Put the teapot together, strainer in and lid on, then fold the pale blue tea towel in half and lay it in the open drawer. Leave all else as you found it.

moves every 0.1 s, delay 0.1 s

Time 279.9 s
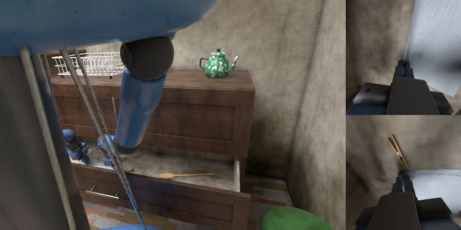C522 R411668479501594535473533410019e455582403 L363668493513594531473533410007e368575407

hold
L500503503
hold
hold
hold
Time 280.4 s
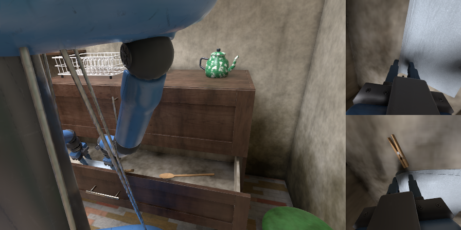C522 R411668479501594535473534410029e455582403 L363668493513594531473534410028e368575408

hold
hold
R499504501 L499504503
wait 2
L500504502
hold
R499502500 L500502502
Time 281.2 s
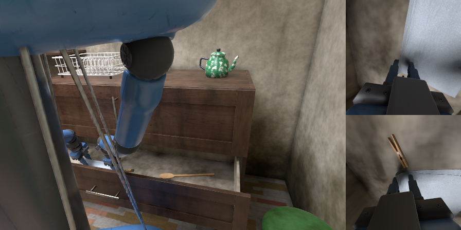C522 R411668479501594535473534410028e455582403 L363668493513594531473534410028e368575408

R498492498 L499492500
R498479496 L498479497
R497466491 L497467491
R496460486500500500514 L496460485500500500515
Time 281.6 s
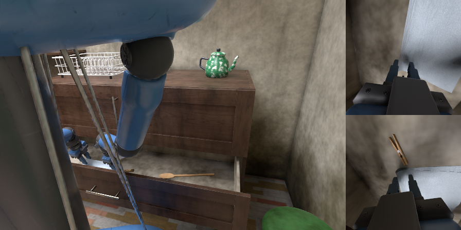C522 R411664478501594535473533410029e457584400 L363663493513594531473534410028e369579403

R494458480 L495459480
R493459476500500499528 L494460476500500499529
R494460475 L493460475
R494459476500500500539 L493459476500500500523
